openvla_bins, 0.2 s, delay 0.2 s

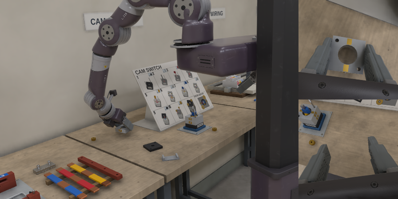R 406 -52 1309, -64 62 45, 37 -27 89, 66. L -107 114 1284, 45 51 74, 83 8 -56, 55. Base. Camera 466, -8 -96 -25

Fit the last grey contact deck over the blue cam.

128 128 128 128 128 128 179 158 112 113 131 133 128 122 128 128 128
